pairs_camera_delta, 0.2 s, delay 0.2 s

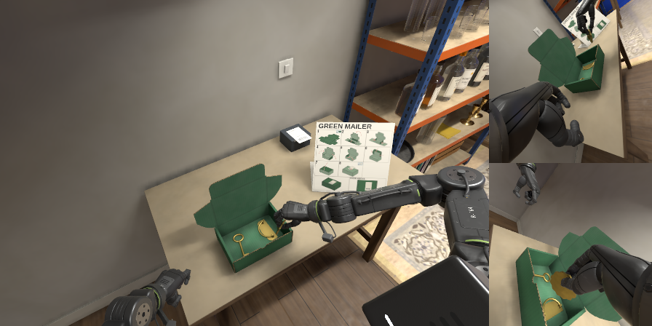R 119 199 830, -32 61 73, -91 -42 -4, 0, tips 14 33 104, 15 46 106, 4 45 101, -9 36 47, -18 35 43. L -169 351 717, 12 64 76, -34 75 -57, 15, tips 14 -20 90, 14 -59 92, 5 -36 62, -9 -34 55, -18 -33 50. Base. Camera 1672, -8 -73 -68

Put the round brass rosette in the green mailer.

R: position x=-83 y=-15 z=+47 rotation rx=-0.3 ry=-2.8 rz=-2.1 grip=-1 thumb thumb_x=-1 thumb_y=+19 thumb_z=-8 index index_x=+2 index_y=-16 index_z=-7 middle middle_x=+0 middle_y=-2 middle_z=-1 ring ring_x=+0 ring_y=-1 ring_z=+0 little little_x=+1 little_y=-1 little_z=+1 | L: position x=-1 y=+0 z=+1 grip=-1 thumb thumb_x=+0 thumb_y=+0 thumb_z=+0 index index_x=+0 index_y=+0 index_z=+0 middle middle_x=+0 middle_y=+0 middle_z=+0 little little_x=+0 little_y=+0 little_z=+0 | base forward=+0 left=+0 turn_left=+0.0
